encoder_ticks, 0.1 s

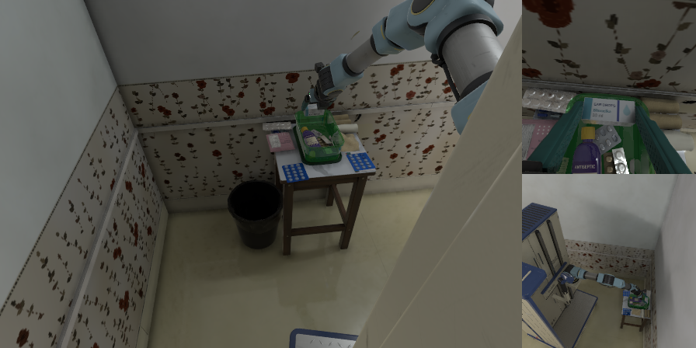R joints 93 73 30 75 -118 19 -85, 350 -902 595, 15 -65 -75, -98 -22 0, 69. Torso joints 516. Camera 394 72 1185, 12 -71 -69, -99 -13 -4
3104,2883,2384,2897,709,2265,1085,69,516

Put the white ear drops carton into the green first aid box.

3090,2894,2371,2867,741,2253,1060,68,516
